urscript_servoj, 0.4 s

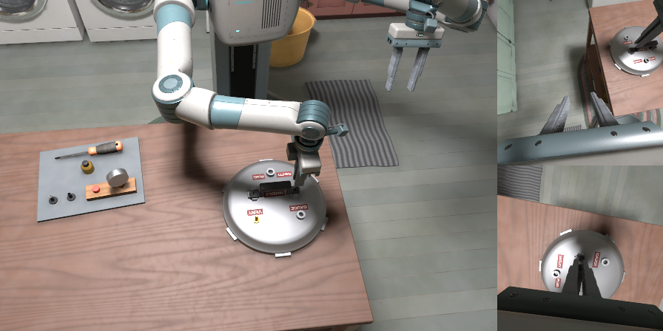R joints 91 12 -81 77 -91 99 -20, 674 -12 111, 0 0 -100, 100 -10 0, 9. L joints 83 58 -45 127 -86 110 57, 516 311 244, 34 -11 -93, -16 -99 5, 52. Torso joints 573. Base. Camera 1210 -301 1109, -52 14 -85, 22 97 3
servoj([1.5940, 0.2147, -1.4099, 1.3385, -1.5933, 1.7309, -0.3520]) # right
rq_move(236) # right
servoj([1.4427, 1.0167, -0.7775, 2.2088, -1.5044, 1.9215, 0.9868]) # left
rq_move(152) # left
set_torso([0.573])
set_base([0.000, 0.000, 0.0000])

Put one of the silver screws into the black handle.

servoj([1.5929, 0.2192, -1.4102, 1.3412, -1.5934, 1.7308, -0.3536]) # right
rq_move(254) # right
set_base([0.000, 0.000, 0.0001])
